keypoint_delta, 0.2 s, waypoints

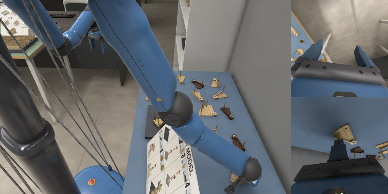R 389 767 419, 34 87 37, -74 0 67, 3. L -298 545 1132, 0 100 0, -81 0 59, 94. Base. Camera 1544, -1 64 77, 100 2 0

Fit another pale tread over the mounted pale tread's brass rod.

R500498500497501503504501497 L500500500 B500500500
